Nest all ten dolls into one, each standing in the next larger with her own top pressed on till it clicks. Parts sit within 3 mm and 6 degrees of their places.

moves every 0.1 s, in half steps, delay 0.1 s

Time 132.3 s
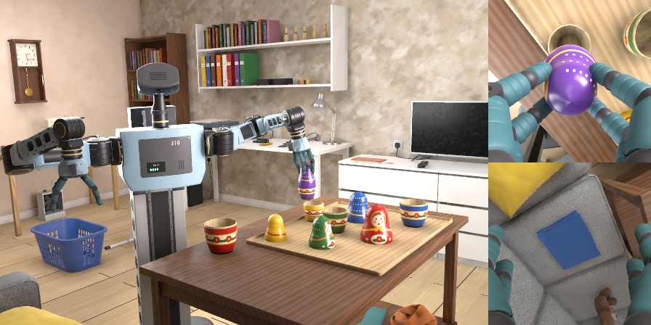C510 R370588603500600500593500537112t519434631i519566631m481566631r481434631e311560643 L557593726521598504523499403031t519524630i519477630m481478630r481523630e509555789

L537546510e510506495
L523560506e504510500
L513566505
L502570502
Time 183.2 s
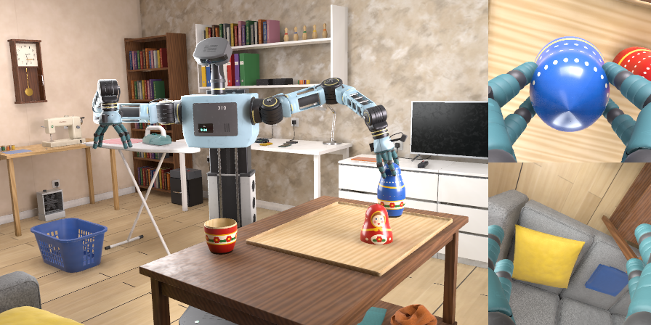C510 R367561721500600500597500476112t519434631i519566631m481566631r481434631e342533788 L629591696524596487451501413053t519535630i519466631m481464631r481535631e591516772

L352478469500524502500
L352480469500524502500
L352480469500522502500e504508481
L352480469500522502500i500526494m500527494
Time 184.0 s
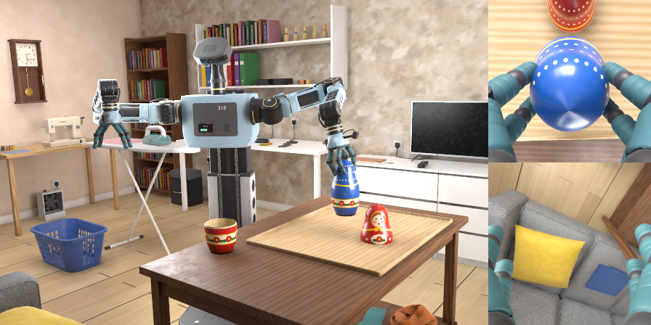C510 R367561721500600500597500476112t519434631i519566631m481566631r481434631e342533788 L584586685520596482431501428053t519535630i519465631m481464631r481535631e592516767

L354480469498522502500t500485498
L354480469498522502500
L356480471498522502500
L356480471500524502500
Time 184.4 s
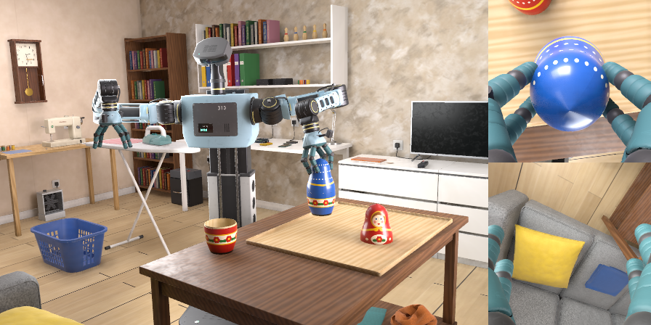C510 R367561721500600500597500476112t519434631i519566631m481566631r481434631e342533788 L561583680518596480423501437053t519535631i519466631m481464631r481536631e592524755

L356480469500524502500
L356480469500522502500e438600368
L354480469498522500500e422588371
L354480471498522500500e407566377
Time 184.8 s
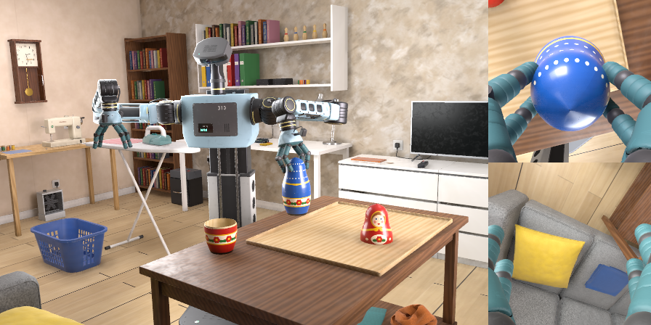C510 R367561721500600500597500476112t519434631i519566631m481566631r481434631e342533788 L538580674514597478415501447053t519535631i519466631m481465631r481536631e587540736

L354478471498524500500e401532386
L354478471500524500500e405500397
L356478471500524500500e402474406
L356480471500524500500e401456416
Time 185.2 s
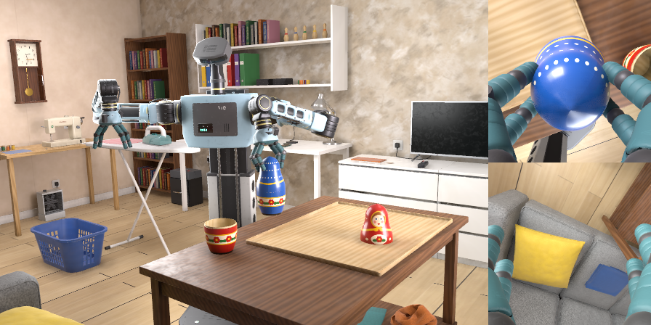C510 R367561721500600500597500476112t519434631i519566631m481566631r481434631e342533789 L515578669512597477409501458053t519535631i519466631m481465631r481536631e573548717

L356480469498522502500e398448426
L358480469498522502500e395444437
L364480470498522502500e390458447
L374482473498522502500e395468459
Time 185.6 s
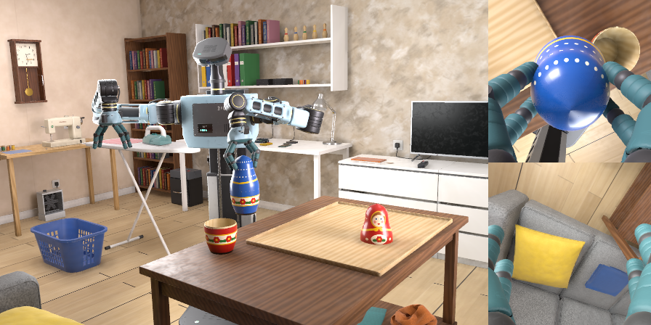C510 R367561721500600500597500476112t519434631i519566631m481566631r481434631e342534789 L492575664509597476405502469053t519535631i519466631m481465631r481536631e556541704

L397492479498518502500
L426502486498512502500
L457504492
L482504498498504502500
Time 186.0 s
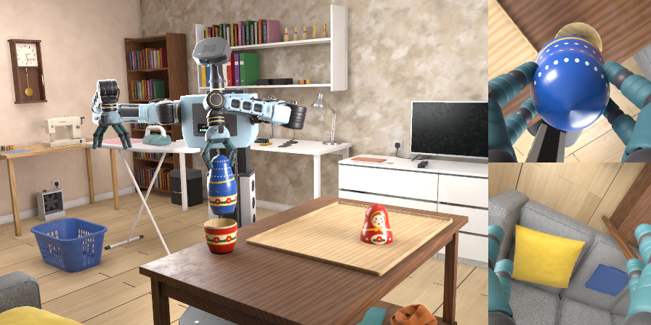C510 R367561721500600500597500476112t519434631i519566631m481566631r481434631e342533789 L474574660507597475402502479053t519535631i519466631m481465631r481536631e541537698

hold
hold
hold
hold
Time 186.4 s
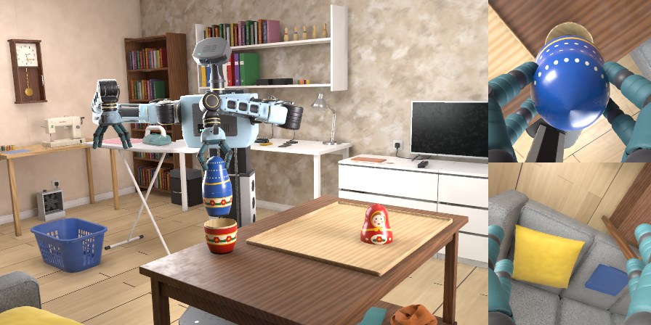C510 R367561722500600500597500476112t519434631i519566631m481566631r481434631e342533789 L471574659506597475402501481053t519535631i519466631m481465631r481536631e539537698

hold
hold
L506498501m501525494r501475494
hold
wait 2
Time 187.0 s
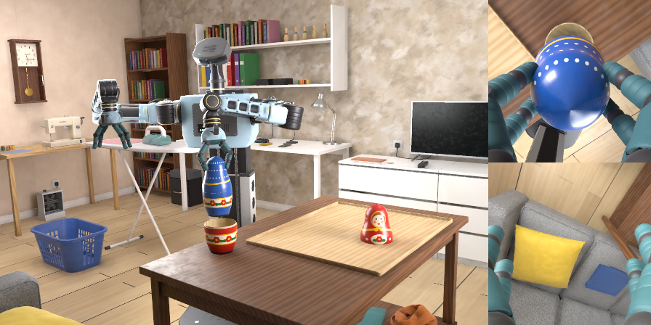C510 R367561721500600500597500476112t519434631i519566631m481566631r481434631e342533789 L472575659506597475402501481053t519535631i519466631m481465631r481536631e539537698

hold
L506504485500500502500
L513512468502500502500
L514528458
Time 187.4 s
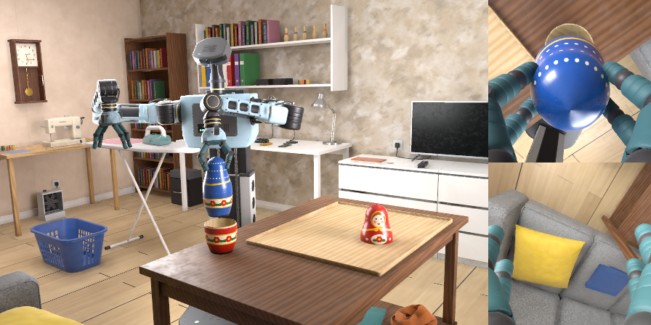C510 R367561722500600500597500476112t519434631i519566631m481566631r481434631e342533789 L472575658506597475402501481053t519535631i519466631m481465631r481536631e539537698

L514544462504500502500
L509558475
L507568487
L504574498
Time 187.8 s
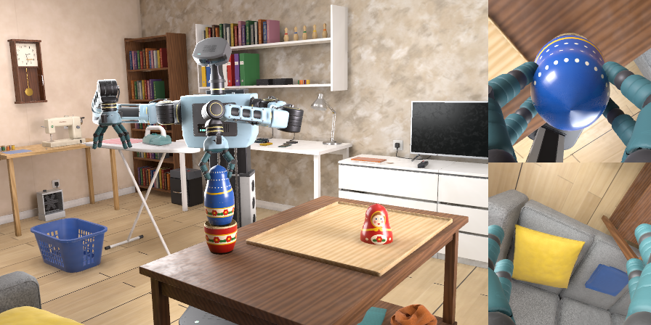C510 R367561721500600500597500476112t519434631i519566631m481566631r481434631e342533789 L474582652505597477402500481053t519535631i519466631m481465631r481536631e539539698

L502574502
L502574504
L502572504
L502562502
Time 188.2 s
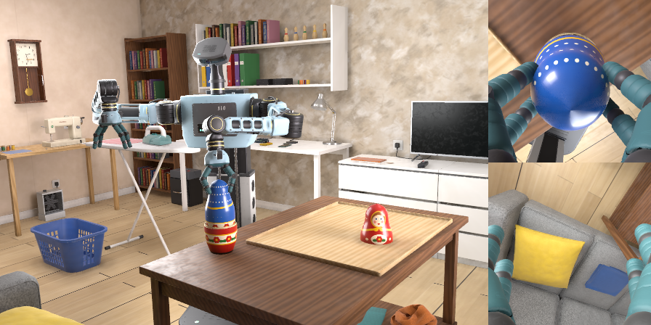C510 R367561722500600500597500476112t519434631i519566631m481566631r481434631e342533789 L474595651505597477402501481053t519535631i519466631m481465631r481536631e540544699

L502550502
L502534502
L502524504t499488498i501519496m501519496r501481496
L502512504t500496499i500507499m500507499r500493499
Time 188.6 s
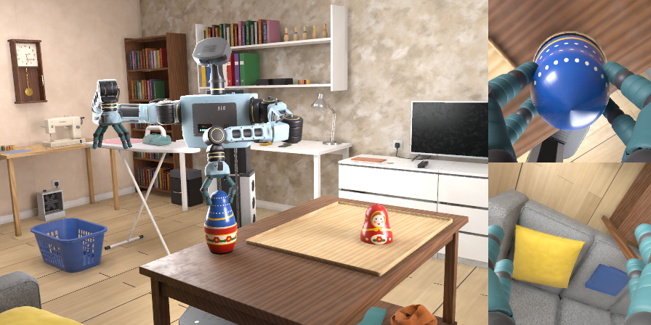C510 R367561721500600500597500476112t519434631i519566631m481566631r481434631e342533789 L474603651505597477402500481053t519535631i519466631m481465631r481536631e539548699

Lt500501500i500499500m500499500r500501500
Lt500503500i500497500m500497500r500503500
L502502502t500505500i500495500m500495500r500505500
Lt500512500i500487500m500488500r500512500
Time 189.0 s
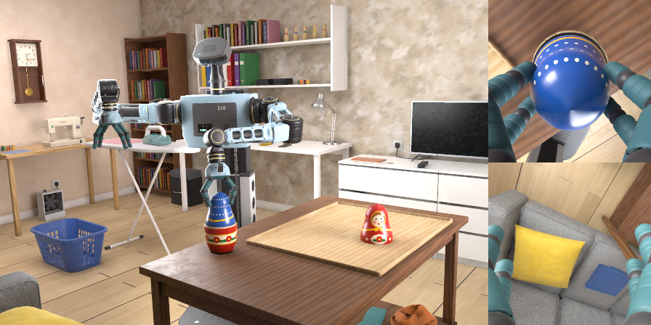C510 R367561722500600500597500476112t519434631i519566631m481566631r481434631e342533789 L474604652505597477402500481059t520538631i519463631m481462631r481538631e540549699

Lt499510500i500487500m500490500r500510500
Lt499506500i500492500m500493500r500506500
hold
hold
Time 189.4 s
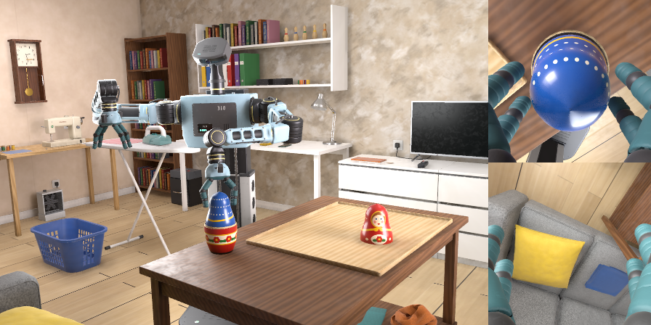C510 R367561722500600500597500476112t519434631i519566631m481566631r481434631e342533789 L474604652505597477402500481080t519548631i519452631m481453631r481547631e540549699

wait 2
L502484502
L504466502
L512440503
L522424502t500503500i500497500m500497500r500503500
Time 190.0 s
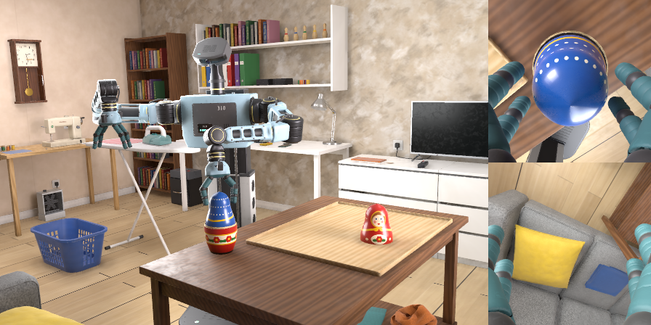C510 R367561722500600500597500476112t519434631i519566631m481566631r481434631e342533789 L474602652505597477402500481079t519548631i519452631m481453631r481547631e540548699

L545414503502500500500
L567416505
L597434506506500501500i500499500
L621456505506500501500
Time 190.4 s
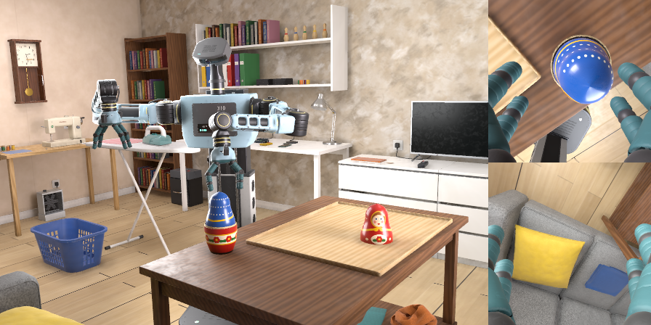C510 R367561722500600500597500476112t519434631i519566631m481566631r481434631e342533789 L481589652505597477402500481085t519550631i519450631m481450631r481550631e545543700

L637482506508498501500
L646500507508498501500
L648514507508500501500
L648520509508500501500
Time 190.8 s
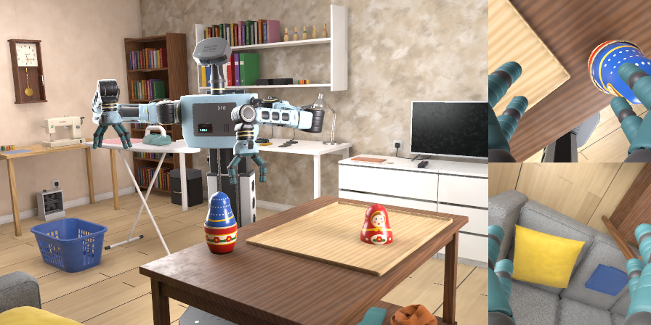C510 R367561722500600500597500476112t519434631i519566631m481566631r481434631e342533789 L501586653503598481402500481085t519551631i519450631m481450631r481550631e560541706

L648522509508500499500
L648522509508500499500
L648520509508500499500
L648522509508500501500
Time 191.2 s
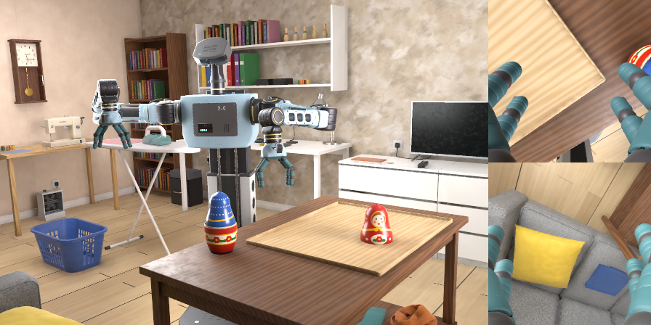C510 R367561722500600500597500476112t519434631i519566631m481566631r481434631e342533789 L525589654503599485402500481085t519551631i519450631m481450631r481550631e574541717

L648520509508500501500
L646522509
L646520507506500501500
L646520507506498501500
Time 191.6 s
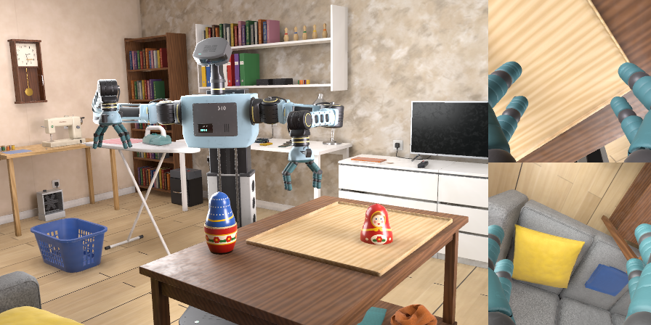C510 R367561722500600500597500476112t519434631i519566631m481566631r481434631e342533789 L548593655502599489402499481085t519551631i519450631m481450631r481550631e582540727

L646520507508498499500
L646520509506498499500
L646522509506500499500
L646520509506500499500
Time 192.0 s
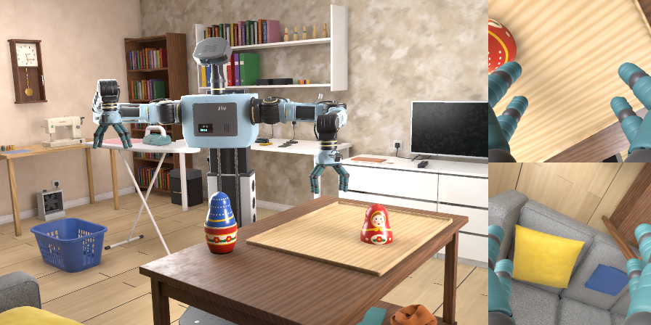C510 R367561721500600500597500476112t519434631i519566631m481566631r481434631e342533789 L570596655501600493402499481085t519551631i519450631m481450631r481550631e586539734

L646522509506500499500
L644520509506500499500
L638520508506500499500
L628518509506500499500
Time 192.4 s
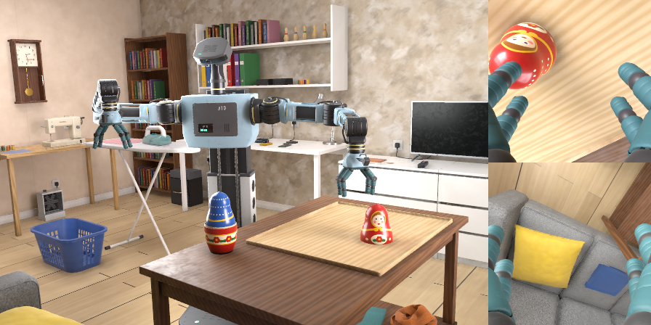C510 R367561721500600500597500476112t519434631i519566631m481566631r481434631e342533789 L594600657500600497402499481085t519551631i519450631m481450631r481550631e587539735

L605516507506500499500
L579512506
L547506505
hold
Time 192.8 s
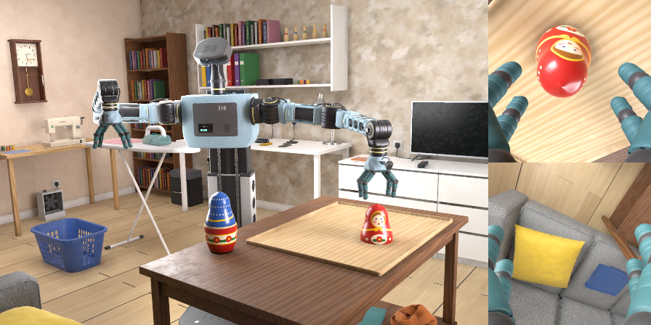C510 R367561721500600500597500476112t519434631i519566631m481566631r481434631e342533789 L610603658499600500402499481085t519551631i519450631m481450631r481550631e584541730

hold
hold
hold
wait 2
L498498500
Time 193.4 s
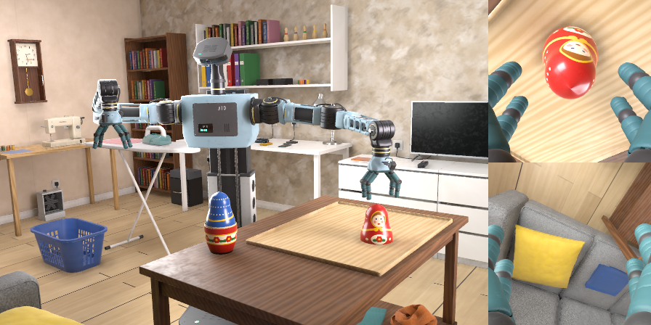C510 R367561721500600500597500476112t519434631i519566631m481566631r481434631e342533789 L612603658500600500402500481085t519551631i519450631m481450631r481550631e583541729

hold
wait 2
L496506515
L491514527
L490530535
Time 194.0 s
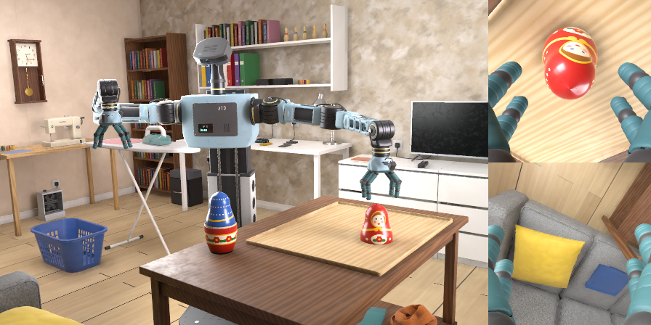C510 R367561721500600500597500476112t519434631i519566631m481566631r481434631e342533789 L612603658500600500402500481085t519551631i519450631m481450631r481550631e583541729

L490544535
L495562525
L496574515
L499576506
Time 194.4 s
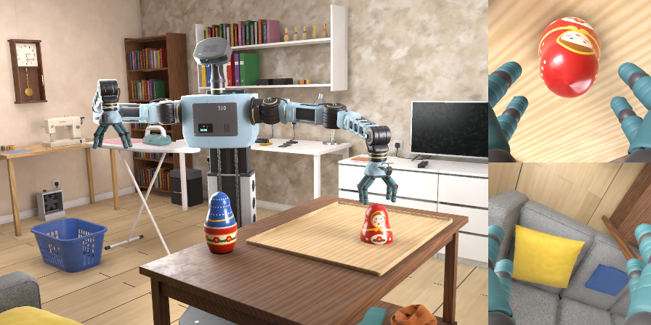C510 R367561722500600500597500476112t519434631i519566631m481566631r481434631e342533789 L611609662500600500402500481085t519551631i519450631m481450631r481550631e587541734

L498570504
L498556502e488514483
L498540502
L500522502
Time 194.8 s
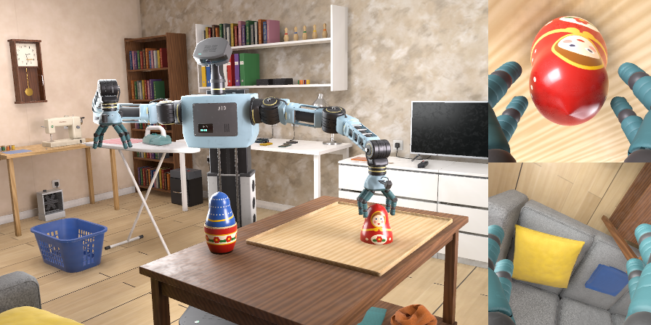C510 R367561721500600500597500476112t519434631i519566631m481566631r481434631e342533788 L610621663500600500402500481085t519551631i519450631m481450631r481550631e585544732

hold
hold
Lt500494500i500505500m500505500r500496500
L498498502
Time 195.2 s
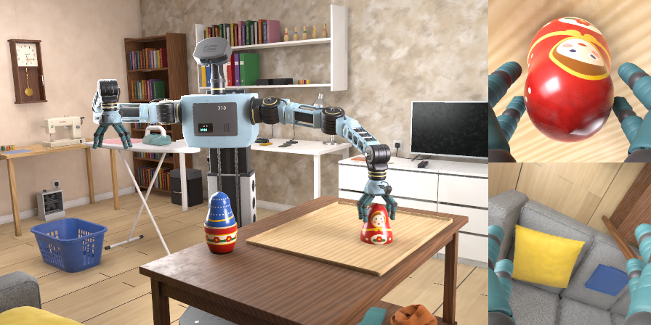C510 R367561721500600500597500476112t519434631i519566631m481566631r481434631e342533789 L610624663500600500402500481085t519551631i519450631m481450631r481550631e584545731

Lt500494500i500505500m500505500r500496500
Lt500494500i500505500m500505500r500495500
Lt500494500i500505500m500505500r500495500
Lt500494500i500505500m500505500
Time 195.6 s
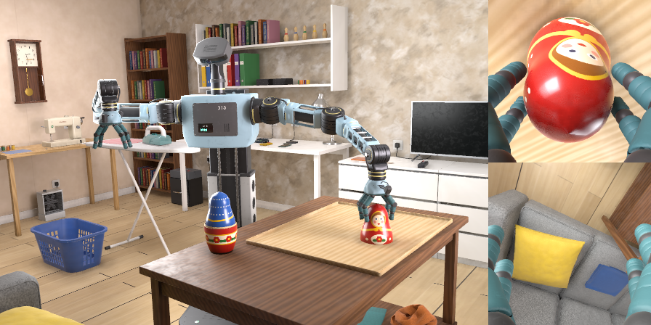C510 R367561721500600500597500476112t519434631i519566631m481566631r481434631e342533789 L610624663500600500402500481073t519544631i519455631m481455631r481546631e584545731

Lt500494500i500505500m500501500r500495500
Lt500500501i500505500r500495500
Li500501500r500495500
Lt500498500i500502500m500502500r500499500
Lt500486498i500518498m500519499r500483498
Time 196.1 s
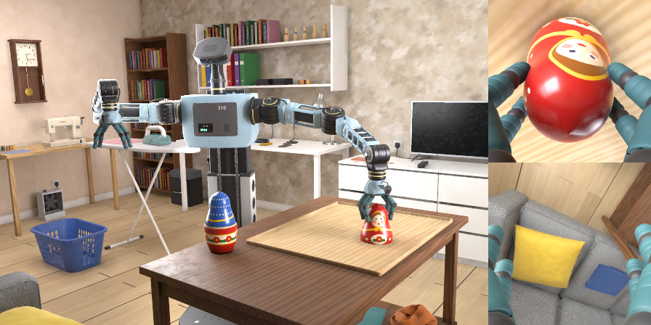C510 R367561721500600500597500476112t519434631i519566631m481566631r481434631e342533789 L610624663500600500402500481064t519539631i519459631m481457631r481540631e584545731

Lt500474495i500536492m500537493r500465492
Lt500468491i500547484m500547485r500454484
Lr500456485
Lm500546485
L500494502t499471492
L500488502
L494474501
L484458502
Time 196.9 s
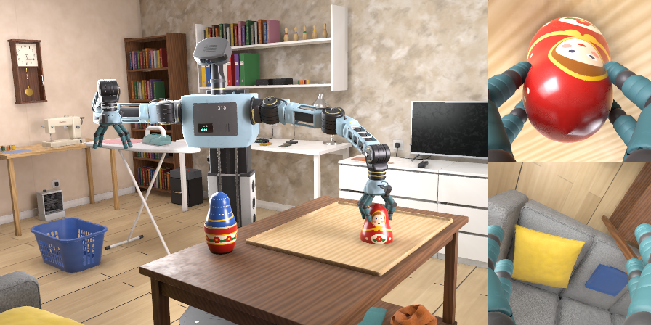C510 R367561721500600500597500476112t519434631i519566631m481566631r481434631e342533789 L610624663500600500402500481059t520536630i519461631m481459631r481538631e584545731

L462440500
L433424497
L405418494
L384416490
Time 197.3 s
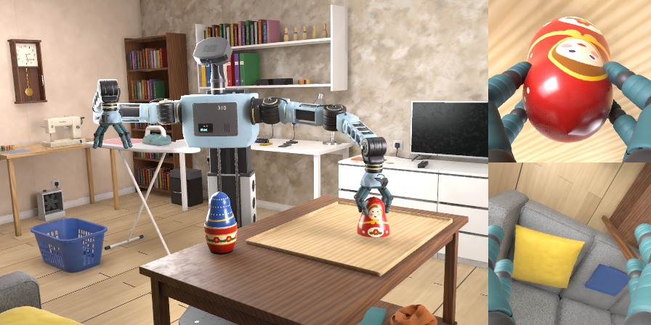C510 R367561721500600500597500476112t519434631i519566631m481566631r481434631e342533789 L606616663500600500402500481059t520536630i519461631m481459631r481538631e587541735

L372422489
L366426490
L362430490
L360432489
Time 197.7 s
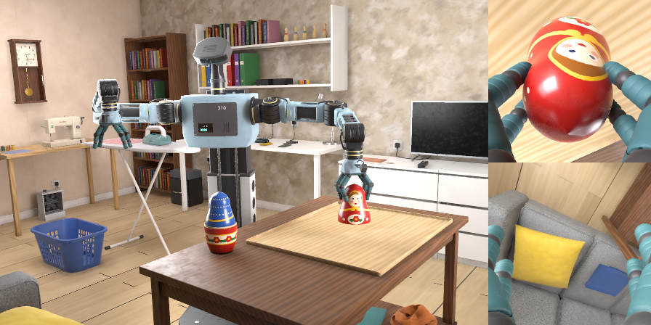C510 R367561721500600500597500476112t519434631i519566631m481566631r481434631e342533788 L587604661501600499402500481059t520536630i519461631m481459631r481538631e588538737

L358434489
L358434489
L358434489
L358434489e463498440
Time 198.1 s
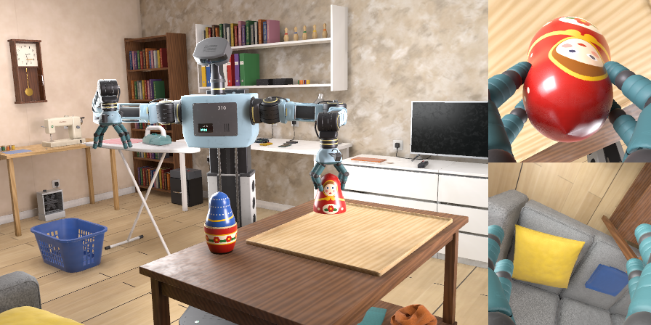C510 R367561721500600500597500476112t519434631i519566631m481566631r481434631e342533788 L565593658501600499402500481059t520536630i519461631m481459631r481538631e586539733

L360434489
L360434489
L360434491
L360436491
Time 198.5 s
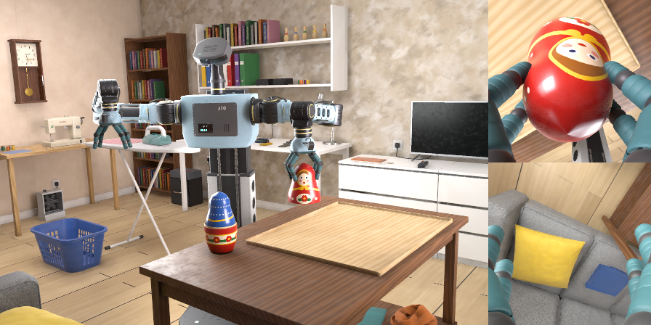C510 R367561721500600500597500476112t519434631i519566631m481566631r481434631e342533788 L543583656500600500402500481059t520536630i519461631m481459631r481538631e580538723

L364436490t498472493i501545485m501545486r501457485
L368438490i501545485m501545486r501457485
L385446492i501545485m501545486r501457485
L407456496i501545485m501545486r501457485
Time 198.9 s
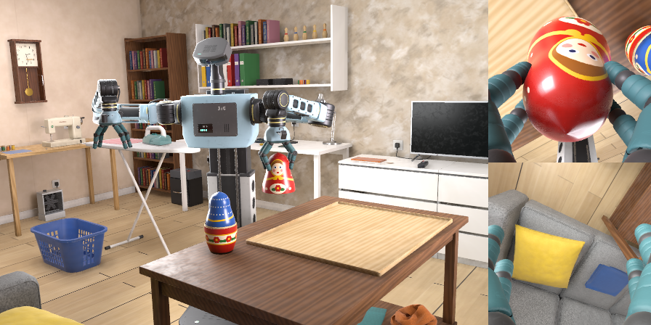C510 R367561721500600500597500476112t519434631i519566631m481566631r481434631e342533789 L522573654500600500402500481059t520536630i519461631m481459631r481538631e569537712

L438470499i501545485m501545486r501457485
Li501545485m501545486r501457485
L488492501i501545485m502545486r502457485
Li502545485m502545486r502457485
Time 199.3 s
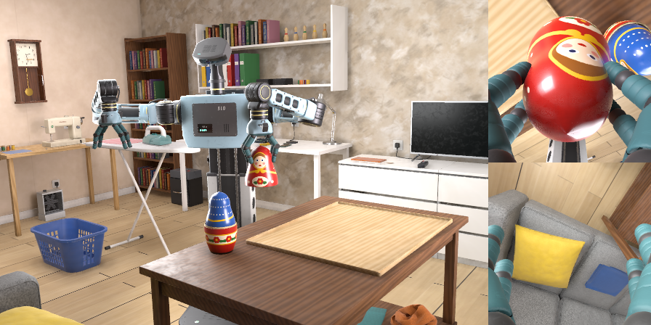C510 R367561721500600500597500476112t519434631i519566631m481566631r481434631e342533789 L509568653500600500402500481059t520536630i519461631m481459631r481537631e560535706

Li502545485m502545486r502457485
Li502545485m502545486r502457485
Li502545485m502545486r502457485
Li502545485m502545486r502457485
Li502545485m502545486r502457485
L502500504i502545485m502545486r502457485
Li502545485m502545486r502457485
Li502545485m502545486r502457485
L502498502i502545484m502545485r502457485
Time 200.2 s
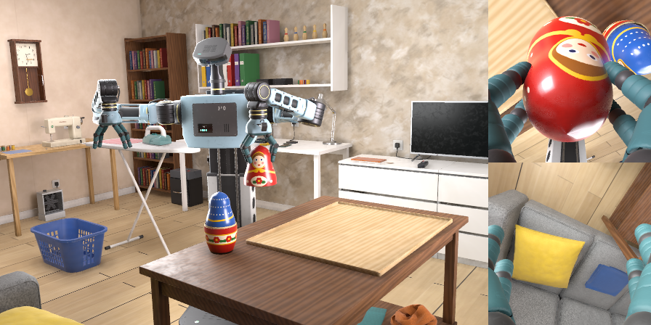C510 R367561722500600500597500476112t519434631i519566631m481566631r481434631e342533789 L509568653500600500402500481059t520536630i519461631m481459631r481537631e560535706

Li502545484m502545485r502457485
Li502545485m502545486r502457485
L498498502i502545485m502545486r502457485
L482498502i502545485m502545486r502457485e485490492
L458498500i502545484m502545485r502457485e472482487
L423498496i502545484m502545485r502457485e447478473
L395498493500500500500i502545484m502545485r502457485
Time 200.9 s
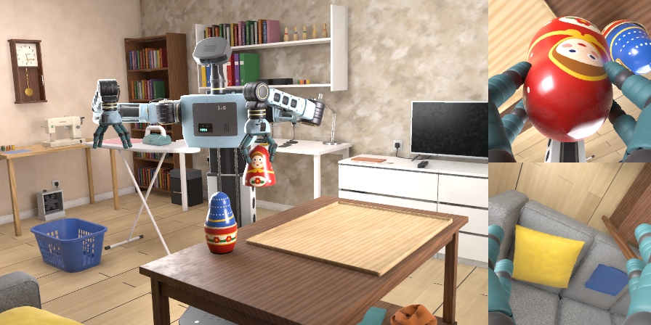C510 R367561721500600500597500476112t519434631i519566631m481566631r481434631e342533789 L507567653500600500402500481059t520536630i519461631m481460631r481538631e559534705

L373498493i503545485m503545486r503457485
L365504494i503545484m503545485r503457485
L373512495500500500500i503545484m503545485r503457485
L391524495i503545484m503545485r503457485
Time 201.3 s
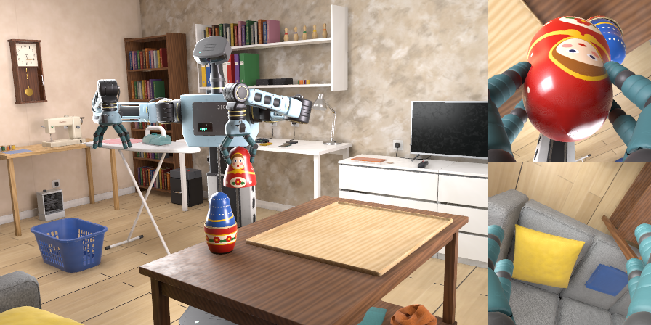C510 R367561721500600500597500476112t519434631i519566631m481566631r481434631e342532789 L489568652501600501402501481059t520536630i519461631m481460631r481537631e545531699

L425544498i503545484m503545485r503457485
L460564500i503545484m503545485r503457485
L484578502i503545484m503545485r503457485
L498586500i503545484m503545485r503457485
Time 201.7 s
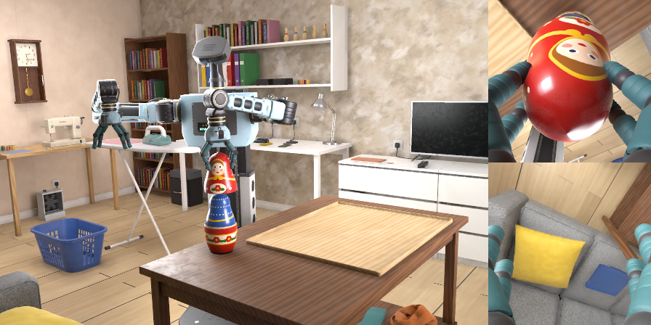C510 R366561722500600500597500476112t519434631i519566631m481566631r481434631e342532789 L474573651501600501402501481059t520536630i519461631m481460631r481538631e533533697

L502590502i503545484m503545485r503457485
L502588502i503545484m503545485r503457485
L502584502i503545484m503545485r503457485
L502576504i503545484m503545485r503457485
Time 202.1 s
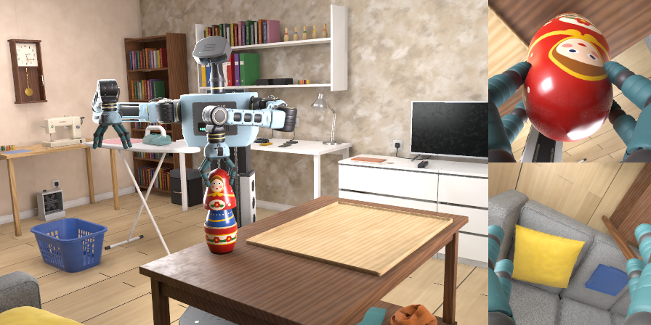C510 R367561722500600500597500476112t519434631i519566631m481566631r481434631e342532789 L473587650501600501402501481059t520536630i519461631m481460631r481537631e534539697

L502560502i503545484m503545485r503457485
L502544502i503545484m503545485r503457485
L502530502i503545484m503545485r503457485
L502518502i503545484m503545485r503457485
